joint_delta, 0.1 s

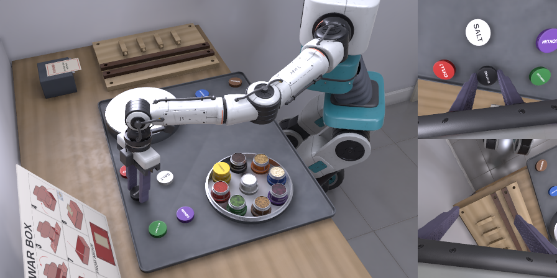R joints 125 17 -107 67 -57 98 -133, 514 -107 253, 0 0 -100, 0 100 0, 128. L joints 81 65 -74 45 77 -86 34, 494 667 28, 9 11 -99, -82 58 0, 46. Torso joints 268. Base. Camera 100 1378 983, 19 -69 -69, -97 -25 -1

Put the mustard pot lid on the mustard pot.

R500500500501500500500500 L523525509548491461519490 B500500500
